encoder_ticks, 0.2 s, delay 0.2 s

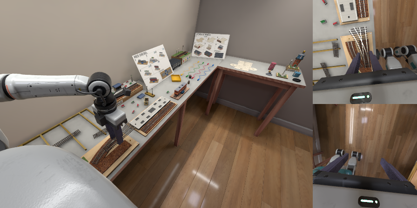R joints -9 135 34 111 138 -90 39, 345 -274 376, 0 0 -100, 0 -100 0, 128. L joints 81 93 -90 131 -95 84 39, 299 385 103, -1 0 -100, 2 -100 0, 35. Torso joints 323. Base. Head 37 39. Camera 138 52 555, 62 47 -63, 60 -80 0
1944,3586,2439,3311,3622,1028,2490,128,2970,3104,1029,3534,966,3001,2495,35,323,0,0,2048,2471,2491

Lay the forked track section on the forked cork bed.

1943,3586,2439,3310,3622,1028,2489,128,2970,3103,1029,3533,967,3002,2495,30,323,-93,0,2047,2470,2491
